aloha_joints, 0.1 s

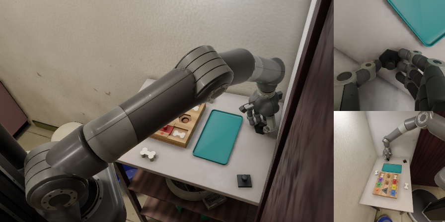R joints -2 69 23 64 -46 57 -70, 752 172 38, 7 0 -100, 8 100 0, 33, tips 0 -29 176, 30 27 178, 0 27 178, -30 27 178. Torso joints 884. Base. Camera 234 -392 914, 16 67 -72, 93 -36 -12
[-0.034, 1.197, 0.407, 1.122, -0.799, 0.997, -1.219, 0.22, 0.000, -0.029, 0.176, 0.030, 0.027, 0.178, 0.000, 0.027, 0.178, -0.030, 0.027, 0.178, 0.884, 0.000, 0.000, 0.000]

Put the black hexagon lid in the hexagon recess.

[-0.034, 1.196, 0.407, 1.123, -0.799, 0.995, -1.217, 0.21, 0.000, -0.027, 0.176, 0.030, 0.025, 0.178, 0.000, 0.025, 0.178, -0.030, 0.025, 0.178, 0.884, 0.000, 0.000, 0.000]
